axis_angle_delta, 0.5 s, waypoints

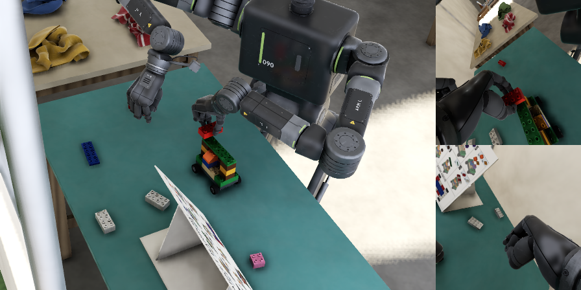R 402 -237 203, -1 -1 -100, 100 0 -1, 0, tips 21 44 80, 18 48 125, 6 43 74, -10 40 66, -22 39 60. L 289 -101 164, 0 1 -100, 41 91 1, 26, tips 15 -25 124, 23 -66 126, 6 -66 125, -10 -42 56, -22 -42 51. Base. Camera 1445 511 1341, -65 -33 -69, -52 85 8

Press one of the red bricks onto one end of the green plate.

right position: 0.0 0.0 0.1; thumb: 0.0 0.0 0.0; index: -0.1 0.1 0.0; middle: 0.0 0.0 0.0; ring: 0.0 0.0 0.0; little: 0.0 0.0 0.0
left position: -0.1 -0.1 -2.6; gripper: 1.2; thumb: 0.2 -2.0 -0.6; index: -0.1 1.1 -0.3; middle: 0.0 0.9 -0.3; ring: 0.0 0.0 0.1; little: 0.0 0.0 0.0
base: 0.0 0.0 0.0
